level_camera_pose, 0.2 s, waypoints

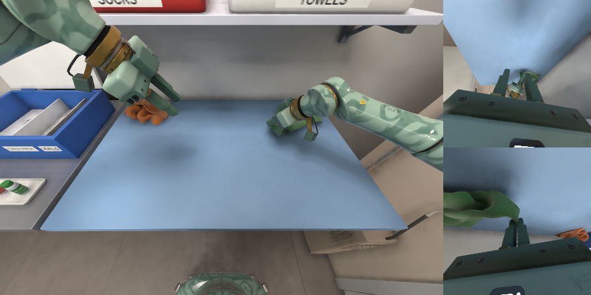R 185 362 428, -34 79 51, -78 7 -62, 5. L -111 196 296, 50 84 21, 0 -24 97, 32. Base. Head 0 50. Camera 1229, 0 77 64, 100 0 0
R546591357466579551422507438005 L472549324550584521500476597032 B500500500 E500500

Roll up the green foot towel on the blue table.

R542588348466581548426509433004
